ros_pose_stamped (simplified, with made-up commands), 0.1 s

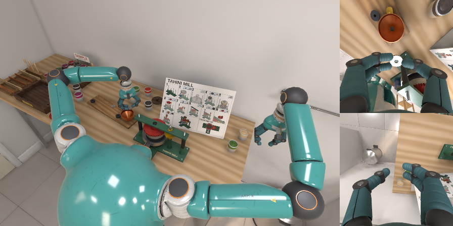R 399 -450 313, 0 0 -100, -15 99 0, 27, tips 0 -23 146, 12 21 146, -12 22 147. L 422 253 165, 1 0 -100, 71 -70 0, 17, tips 0 19 130, 12 -14 131, -12 -17 132. Base. Camera -187 -289 926, 64 30 -71, 45 -89 3
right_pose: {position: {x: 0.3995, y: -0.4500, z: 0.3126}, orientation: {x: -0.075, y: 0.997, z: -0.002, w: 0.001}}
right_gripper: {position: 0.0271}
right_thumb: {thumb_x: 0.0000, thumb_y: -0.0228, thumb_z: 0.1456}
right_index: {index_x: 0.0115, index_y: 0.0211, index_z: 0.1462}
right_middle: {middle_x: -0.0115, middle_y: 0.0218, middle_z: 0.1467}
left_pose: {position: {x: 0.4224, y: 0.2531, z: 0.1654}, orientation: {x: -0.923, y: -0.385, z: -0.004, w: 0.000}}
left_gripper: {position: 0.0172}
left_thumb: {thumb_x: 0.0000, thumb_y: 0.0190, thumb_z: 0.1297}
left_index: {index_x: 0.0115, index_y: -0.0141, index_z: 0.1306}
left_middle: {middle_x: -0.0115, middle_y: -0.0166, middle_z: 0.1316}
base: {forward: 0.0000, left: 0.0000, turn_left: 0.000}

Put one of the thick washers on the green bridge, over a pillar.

right_pose: {position: {x: 0.3994, y: -0.4500, z: 0.3123}, orientation: {x: -0.075, y: 0.997, z: -0.002, w: 0.001}}
right_gripper: {position: 0.0272}
right_thumb: {thumb_x: 0.0000, thumb_y: -0.0232, thumb_z: 0.1455}
right_index: {index_x: 0.0115, index_y: 0.0213, index_z: 0.1462}
right_middle: {middle_x: -0.0115, middle_y: 0.0217, middle_z: 0.1467}
left_pose: {position: {x: 0.4021, y: 0.2085, z: 0.1945}, orientation: {x: -0.925, y: -0.381, z: 0.000, w: 0.002}}
left_gripper: {position: 0.0024}
left_thumb: {thumb_x: 0.0000, thumb_y: 0.0158, thumb_z: 0.1277}
left_index: {index_x: 0.0115, index_y: -0.0130, index_z: 0.1300}
left_middle: {middle_x: -0.0115, middle_y: -0.0124, middle_z: 0.1299}
